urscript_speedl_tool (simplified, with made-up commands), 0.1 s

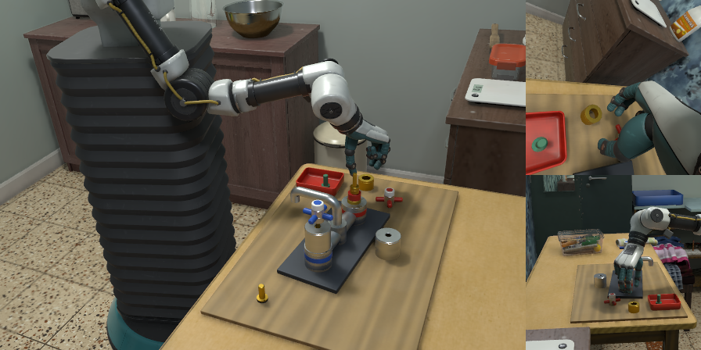R 191 599 1052, 0 100 -1, 87 1 49, 45, tips 15 17 125, 24 77 126, 7 77 125, -10 39 63, -21 39 57. Base. Camera 682, -3 50 87, 100 7 0

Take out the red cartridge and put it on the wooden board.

speedl(in_tool([-0.120, -0.117, -0.114, 0.00, 0.01, 0.70]), a=5)
rq_move(135)
set_thumb([0.000, 0.000, 0.000])
set_index([0.000, 0.000, 0.000])
set_middle([0.000, 0.000, 0.000])
set_ring([0.000, 0.000, 0.000])
set_little([0.000, 0.000, 0.000])
set_base([0.000, 0.000, 0.00])
